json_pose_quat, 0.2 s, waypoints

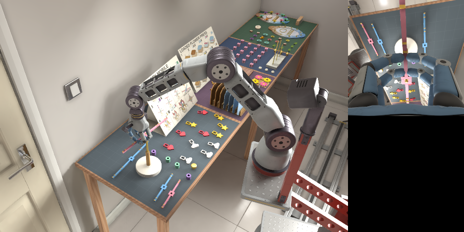R 866 141 1012, 0 0 -100, 93 -37 0, 3, tips 18 -10 130, 18 9 130, -18 9 130, -18 -10 130. Base. Camera 378 1082 2047, 25 -72 -64, -95 -32 0
{"arm": {"position": [0.866, 0.141, 1.012], "rotation": [0.000, 0.827, 0.563, 0.000], "gripper": 0.003, "thumb": [0.018, -0.010, 0.130], "index": [0.018, 0.009, 0.130], "middle": [-0.018, 0.009, 0.130], "ring": [-0.018, -0.010, 0.130]}, "base": [0.000, 0.000, 0.000]}

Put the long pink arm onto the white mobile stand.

{"arm": {"position": [0.866, 0.141, 1.007], "gripper": 0.000, "thumb": [0.018, -0.005, 0.126], "index": [0.018, -0.001, 0.124], "middle": [-0.018, -0.002, 0.123], "ring": [-0.018, 0.003, 0.123]}}
